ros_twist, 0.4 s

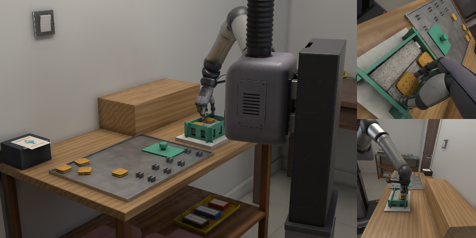R 348 -512 874, -8 -28 -96, 28 92 -29, 30, tips 13 10 104, 12 69 105, 6 36 57, -8 35 50. Base. Camera -209 1184 1421, 36 -89 -30, -93 -37 -1

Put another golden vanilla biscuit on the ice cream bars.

twist: {linear: {x: -0.008, y: -0.026, z: 0.002}, angular: {x: -0.06, y: 0.03, z: 0.00}}
gripper: {position: 0.030}
thumb: {thumb_x: 0.000, thumb_y: 0.000, thumb_z: 0.000}
index: {index_x: 0.000, index_y: 0.000, index_z: 0.000}
middle: {middle_x: 0.000, middle_y: 0.000, middle_z: 0.004}
ring: {ring_x: 0.000, ring_y: 0.000, ring_z: 0.005}
cmd_vel: {linear: {x: 0.000, y: 0.000}, angular: {z: 0.000}}
